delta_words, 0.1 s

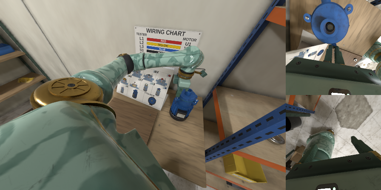R 329 611 -202, 0 100 -1, 47 -1 -88, 110. L 198 383 379, 0 100 -1, -22 -1 -98, 9. Base. Head 55 46. Camera 598, 0 72 69, 100 0 0

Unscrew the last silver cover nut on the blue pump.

R right 0 L near 2 ccw 29 close 9 B500500500
